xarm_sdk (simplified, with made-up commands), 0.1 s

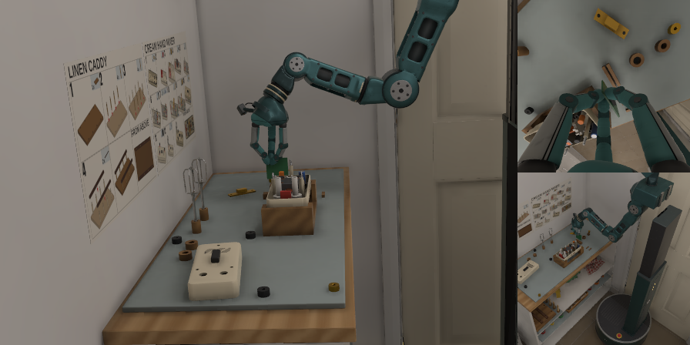R 546 46 122, 7 0 -100, -87 -48 -6, 0, tips 0 -7 151, 9 5 153, -6 3 152. Base. Camera 368 1718 527, 12 -96 -25, -99 -10 -8
arm.set_servo_cartesian([546.4, 46.2, 122.2, -176.5, -2.0, -61.3])
arm.set_gripper_position(0)
arm.move_thumb(0.0, -6.9, 151.5)
arm.move_index(9.1, 5.3, 153.4)
arm.move_middle(-5.8, 3.3, 151.6)
base.move(0.0, 0.0, 0.0)

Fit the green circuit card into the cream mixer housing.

arm.set_servo_cartesian([536.2, 71.7, 167.4, -176.5, -2.0, -60.8])
arm.set_gripper_position(54)
arm.move_thumb(0.0, 8.0, 142.8)
arm.move_index(-14.4, -8.2, 137.1)
arm.move_middle(12.1, -7.6, 137.8)
